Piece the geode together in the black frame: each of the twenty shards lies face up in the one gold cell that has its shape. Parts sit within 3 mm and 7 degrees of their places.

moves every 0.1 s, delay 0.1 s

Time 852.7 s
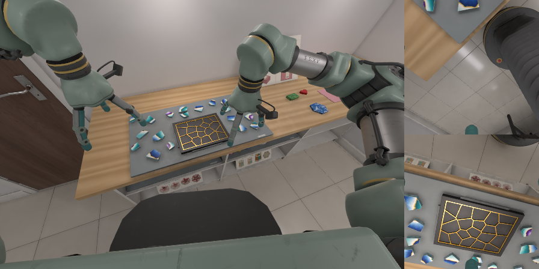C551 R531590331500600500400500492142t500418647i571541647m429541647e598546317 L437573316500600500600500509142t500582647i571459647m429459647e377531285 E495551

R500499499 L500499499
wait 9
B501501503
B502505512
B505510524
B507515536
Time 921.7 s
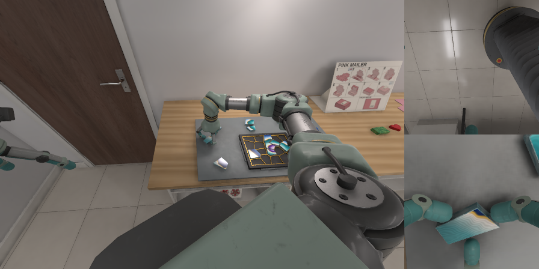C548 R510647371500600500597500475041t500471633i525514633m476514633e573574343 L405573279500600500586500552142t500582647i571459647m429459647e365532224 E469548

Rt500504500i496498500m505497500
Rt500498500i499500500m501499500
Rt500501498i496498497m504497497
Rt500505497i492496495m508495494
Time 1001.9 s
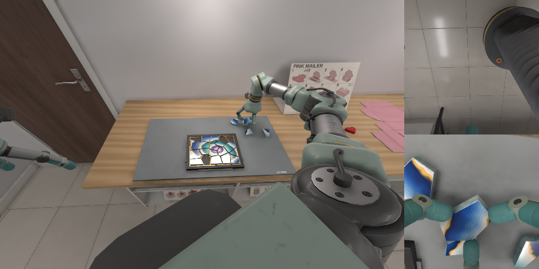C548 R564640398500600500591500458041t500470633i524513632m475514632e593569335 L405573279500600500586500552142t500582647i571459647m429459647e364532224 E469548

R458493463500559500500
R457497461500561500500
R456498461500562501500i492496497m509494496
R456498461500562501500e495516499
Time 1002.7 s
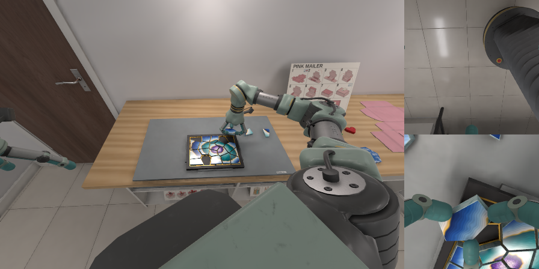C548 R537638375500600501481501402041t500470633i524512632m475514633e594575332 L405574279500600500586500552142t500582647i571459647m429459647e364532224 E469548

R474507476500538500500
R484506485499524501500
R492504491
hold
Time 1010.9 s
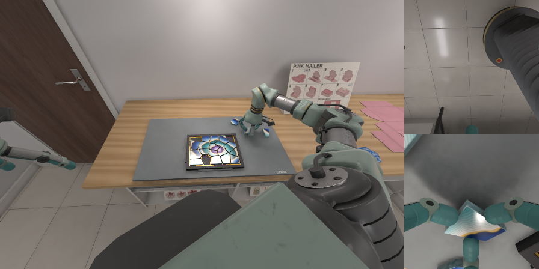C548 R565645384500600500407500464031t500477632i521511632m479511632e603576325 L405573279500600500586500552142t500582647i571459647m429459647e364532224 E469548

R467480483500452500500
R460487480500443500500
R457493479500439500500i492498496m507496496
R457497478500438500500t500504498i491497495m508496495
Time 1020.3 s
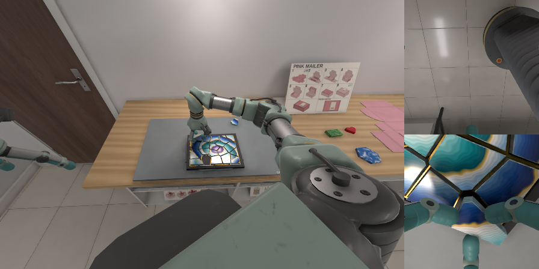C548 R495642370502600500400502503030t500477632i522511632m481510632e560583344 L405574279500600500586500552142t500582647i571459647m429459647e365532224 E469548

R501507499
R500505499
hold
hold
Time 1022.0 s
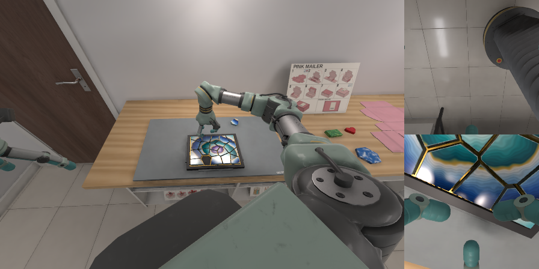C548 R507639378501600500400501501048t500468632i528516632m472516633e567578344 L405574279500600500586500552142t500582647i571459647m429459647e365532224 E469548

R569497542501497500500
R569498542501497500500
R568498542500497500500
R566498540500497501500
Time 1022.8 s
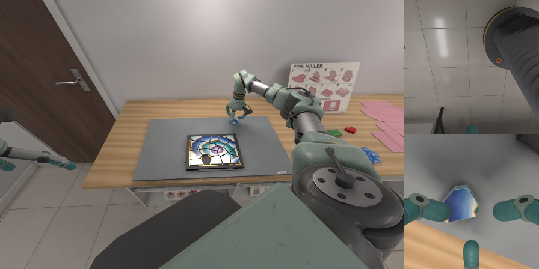C548 R547640403500600500400500495048t500468632i528516632m472516633e580572341 L405574279500600500586500552142t500582647i571459647m429459647e364532224 E469548

hold
hold
hold
R500510498500501500500
R500520498
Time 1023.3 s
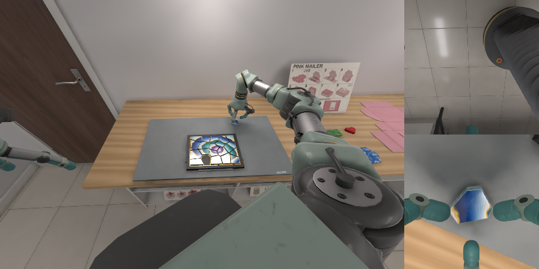C548 R549640405500600500400500495048t500468632i528516632m472516633e580572341 L405574279500600500586500552142t500582647i571459647m429459647e364532224 E469548

R499523498
R499517499500501500500
R499509499
hold
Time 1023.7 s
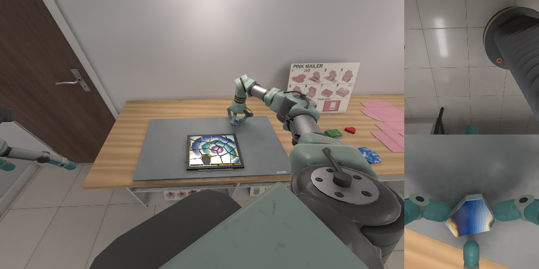C548 R549647404500600500400500496048t500468632i528516632m472516633e578575341 L405574279500600500586500552142t500582647i571459647m429459647e364532224 E469548

hold
hold
hold
Rt500504500i495498500m504498500
hold
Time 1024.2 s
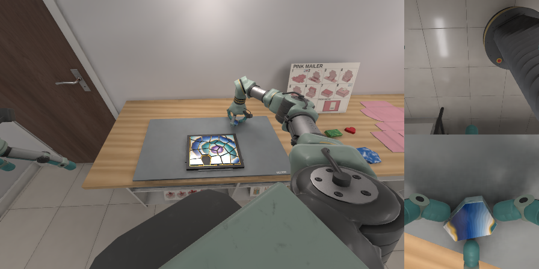C548 R549648405500600500400500496048t500468632i528516632m472516633e577576341 L405574279500600500586500552142t500582647i571459647m429459647e364532224 E469548

Ri496498500m504498500
R500498498t500505500i496497500m504498500
Rt500502500i498499499m502499499
Rt500504498i495497497m505497497
Rt500506497i493495495m507496495
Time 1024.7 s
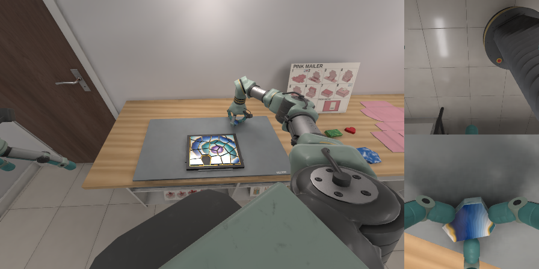C548 R549648405500600500400500496037t500473633i523514633m477513633e577576341 L405574279500600500586500552142t500582647i571459647m429459647e364532224 E469548

Ri493496496m507496496
R500495498i494496498m506496497
R500490498
R498483495501495500500
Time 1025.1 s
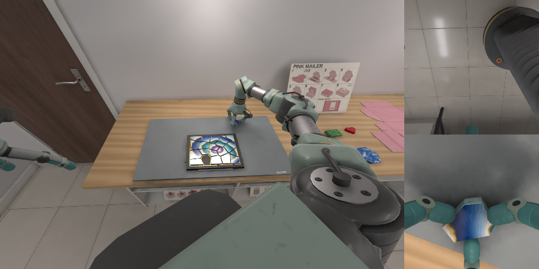C548 R549648405500600500400500496036t500474632i522513631m477513632e578576341 L405574279500600500586500552142t500582647i571459647m429459647e364532224 E469548

R494477490501486500500
R488475481500472500500
R482478472500458500500
R477484465500446500500
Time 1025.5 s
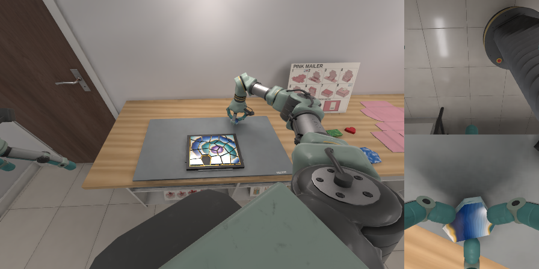C548 R547642402500600501401500483036t500474632i522513632m477513632e581572340 L405574279500600500586500552142t500582647i571459647m429459647e364532224 E469548

R474491460500438500500
R472495458499434500500t500506497i493496496m507495496
R472498456499433500500t500507496i492496495m508494495
R472498456499433500500t500508496i491495495m509493495
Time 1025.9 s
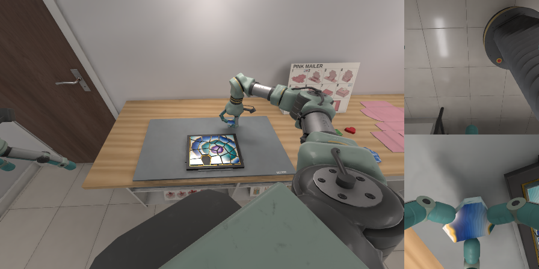C548 R539639391500600501431501427036t500474632i522513632m477513632e587569338 L405574279500600500586500552142t500582647i571459647m429459647e364532224 E469548

R473498456500433500500
R472498456500432500500
R472499456500432500500
R472499457499432500500
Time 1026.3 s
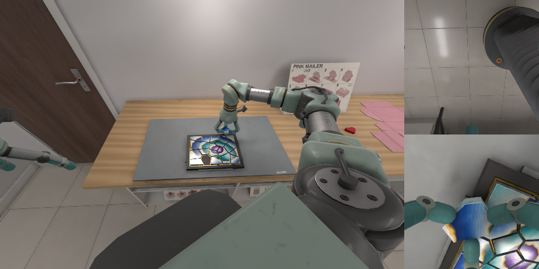C548 R530638377500600501500501400036t500474632i521513632m477513632e589568338 L405574279500600500586500552142t500582647i571459647m429459647e364532224 E469548

R472499457499432500500
R472499457499432500500
R472498457500432500500
R472498457500433500500
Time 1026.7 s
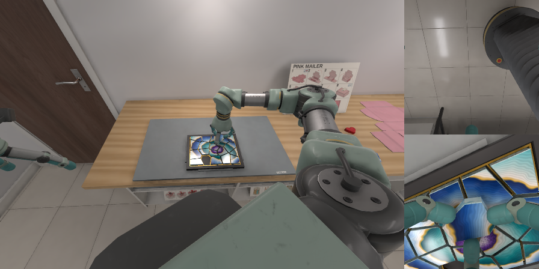C548 R521639363500600500570500428036t500474632i521513632m477513632e586566339 L405574279500600500586500552142t500582647i571459647m429459647e364532224 E469548

R473498457500433500500
R473499457500434500500
R474499459499435500500
R477501463499442500500
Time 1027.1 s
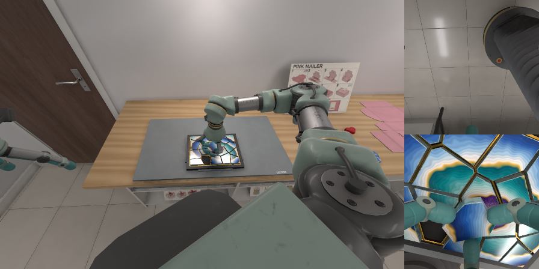C548 R512639350500600501600500496036t500474632i521513632m477513632e581565342 L405574279500600500586500552142t500582647i571459647m429459647e364532224 E469548

R481506470500453500500
R487508478500467500500
hold
Rt500507496i494496497m508494496
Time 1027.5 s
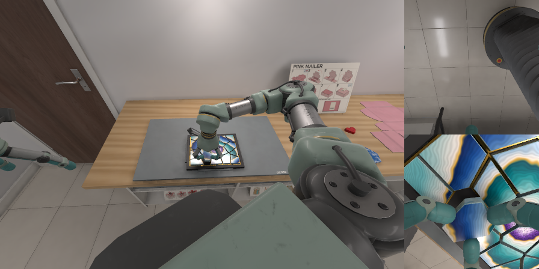C548 R506640340500600500586500551036t500474632i521513632m477513632e574565345 L405574279500600500586500552142t500582647i571459647m429459647e365532224 E469548

Rt500506497i495497498m506495497
hold
hold
R501499499500500500500
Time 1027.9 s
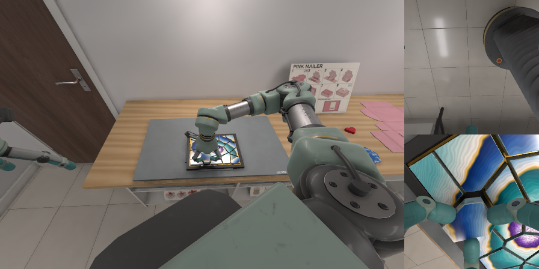C548 R505641338500600500582500557036t500474632i521513632m477513632e573565345 L405574279500600500586500552142t500582647i571459647m429459647e364532224 E469548

hold
R500501500501499500500
R500503500502498500500
R500506500
R501508499502499500500
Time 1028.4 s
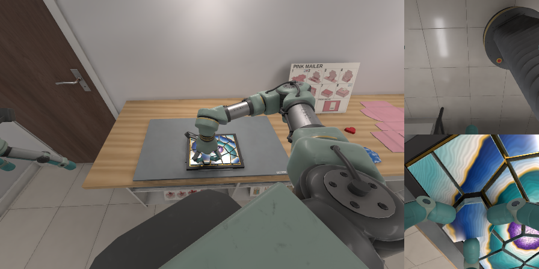C548 R505642339500600501582499558036t500474632i521513632m477513632e573566345 L405574279500600500586500552142t500582647i571459647m429459647e364532224 E469548

R501508499
R500506499
R500503499
hold
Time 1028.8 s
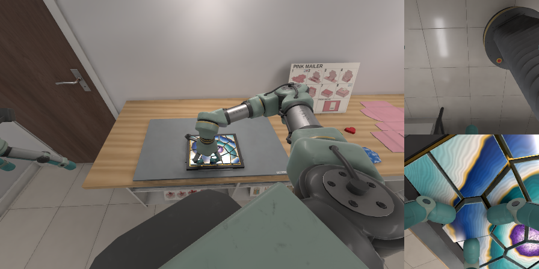C548 R505645339500600502581499558036t500474632i521513632m477513632e572567345 L405574279500600500586500552142t500582647i571459647m429459647e364532224 E469548

Rt500506496i495496497
Rt500507496i494495497m508494496
Rt500508496i493495496m509493495
Rt500508495i492495495
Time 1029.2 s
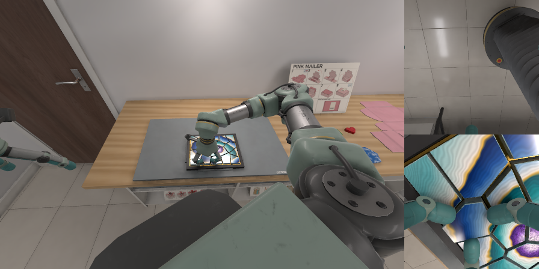C548 R505645339500600503581499558036t500474632i522513632m477513632e572567345 L405574279500600500586500552142t500582647i571459647m429459647e364532224 E469548

Rt500504498i496497498m505496498
Rt500499500i499500500m500499500
R500499499t500498500i501501500m499501500
Rt500497500i503502500m497502500
R500495499t500496500i504502500m496503500
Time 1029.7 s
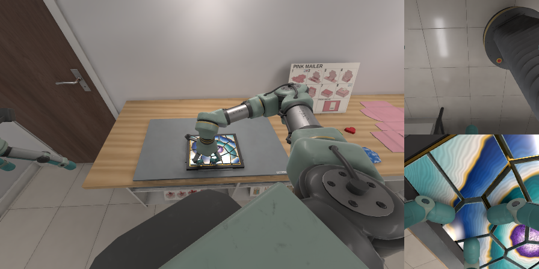C548 R505645339500600503581499558037t500473632i522514632m477513632e572567345 L405574279500600500586500552142t500582647i571459647m429459647e364532224 E469548

R500490499t500496500i504502500m495503501
R501481500499500500500i504502500
R501471500498500500500i503501500m499500500
R501471499t500499501
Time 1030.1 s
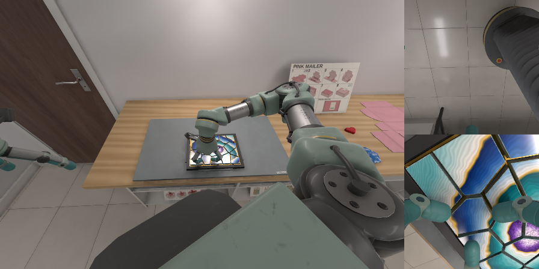C548 R505641339500600502581499558047t500469632i526516633m472516633e573566345 L405574279500600500586500552142t500582647i571459647m429459647e365532224 E469548

R500479499498500500500
hold
hold
hold
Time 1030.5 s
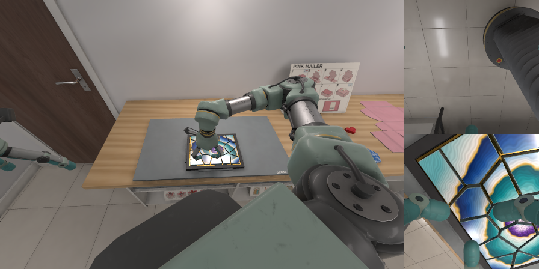C548 R505635339500600500582500558048t500468633i528516633m473516632e573562345 L405574279500600500586500552142t500582647i571459647m429459647e364532224 E469548

hold
R494474507500502500500t500497505i508504510m492504510
R486452517500505500500t500487513i514508514m486508514
R473443532501509500500t500479512i520512511m479512511
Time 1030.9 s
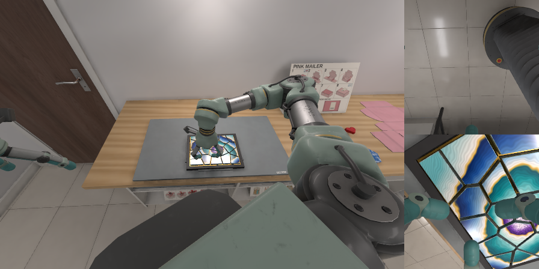C548 R504632340500600500582500557056t500466636i532519638m468518638e573561345 L405574279500600500586500552142t500582647i571459647m429459647e364532224 E469548

R464453542500512500500t500473507i522513505m478513505
R457470550500514500500t500474502i523513501m477513501
R456485552500515500500t500479500i517509500m483510500
R462496546500513500500
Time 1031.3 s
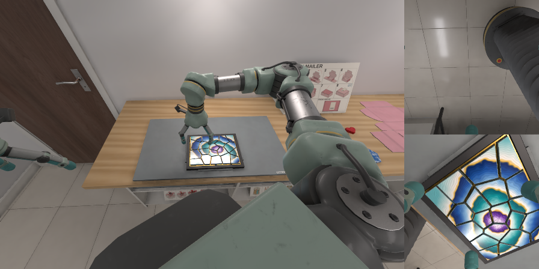C548 R492618354500600500589500546119t500434647i559534647m441534647e564553349 L405574279500600500586500552142t500582647i571459647m429459647e365532224 E469548

R471503535501510500500t500493500m497502500
R483504521501506500500i501501500
Rt500499500
Rt500501500
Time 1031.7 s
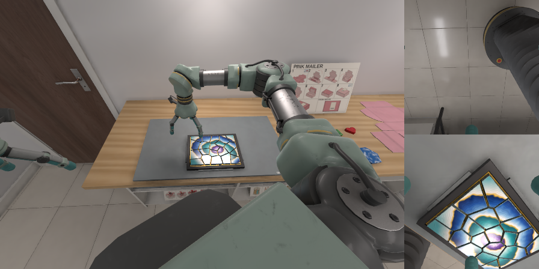C548 R483619365501600499593500536135t500424647i565537647m435537647e553553350 L405574279500600500586500552142t500582647i571459647m429459647e365532224 E469548

hold
hold
hold
hold
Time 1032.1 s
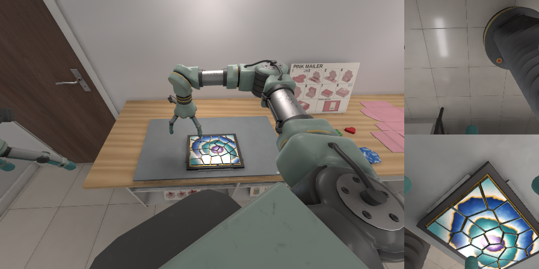C548 R483619365500600500594500535134t500425647i565538647m435537647e552553350 L405574279500600500586500552142t500582647i571459647m429459647e365532224 E469548

hold
hold
hold
hold
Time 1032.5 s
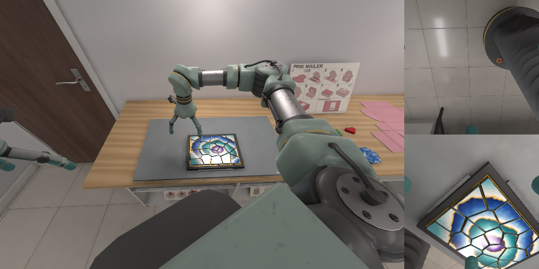C548 R483619365500600500593500535134t500425647i565538647m435537647e552553350 L405574279500600500586500552142t500582647i571459647m429459647e365532224 E469548

hold
hold
hold
hold
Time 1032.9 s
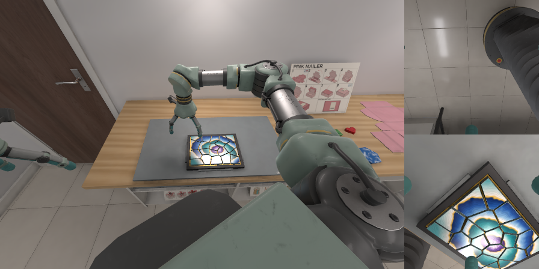C548 R483619365500600500594500535134t500425647i565538647m435537647e552553350 L405574279500600500586500552142t500582647i571459647m429459647e365532224 E469548

done
